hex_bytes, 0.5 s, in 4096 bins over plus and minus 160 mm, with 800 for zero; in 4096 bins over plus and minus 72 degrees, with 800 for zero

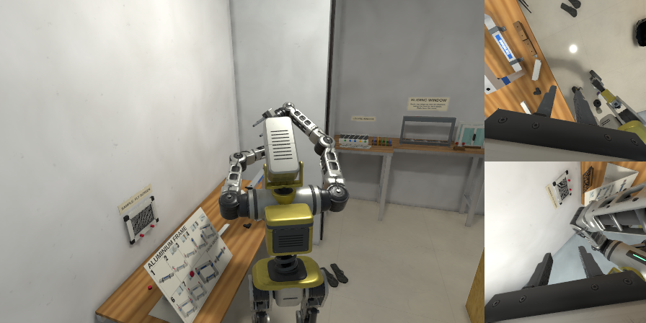R 56 428 1423, -80 34 -49, 51 82 -26, 50. L 192 753 1480, 0 100 1, 54 1 -84, 34. Base. Camera 1061, -2 39 92, 100 6 0

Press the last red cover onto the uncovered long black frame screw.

8008008008008008008B32FB5D78977B982D7C1AFF800800800
